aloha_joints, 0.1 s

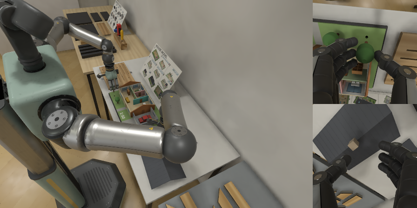R joints 106 50 -119 116 -70 2 113, 462 -261 161, 0 0 -100, 75 66 0, 49, tips 0 -34 145, 23 32 146, 0 33 147, -23 33 147. L joints 85 65 -104 116 -71 -7 41, 426 321 99, 0 -6 -100, 13 99 -6, 31, tips 0 26 145, 23 -21 147, 0 -23 147, -23 -21 147. Torso joints 818. Base. Camera 102 -643 995, 41 54 -73, 83 -55 7
[1.491, 1.143, -1.823, 2.019, -1.241, -0.128, 0.721, 0.25, 0.000, 0.026, 0.145, 0.023, -0.021, 0.147, 0.000, -0.023, 0.147, -0.023, -0.021, 0.147, 1.845, 0.872, -2.076, 2.028, -1.227, 0.030, 1.964, 0.39, 0.000, -0.034, 0.145, 0.023, 0.032, 0.146, 0.000, 0.033, 0.147, -0.023, 0.033, 0.147, 0.818, 0.000, 0.000, 0.000]

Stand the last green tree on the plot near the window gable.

[1.450, 1.132, -1.834, 1.993, -1.198, -0.151, 0.697, 0.22, 0.000, 0.024, 0.145, 0.023, -0.020, 0.147, 0.000, -0.020, 0.146, -0.023, -0.020, 0.147, 1.846, 0.872, -2.077, 2.029, -1.227, 0.030, 1.964, 0.39, 0.000, -0.034, 0.145, 0.023, 0.032, 0.146, 0.000, 0.033, 0.147, -0.023, 0.033, 0.146, 0.818, 0.000, 0.000, 0.000]
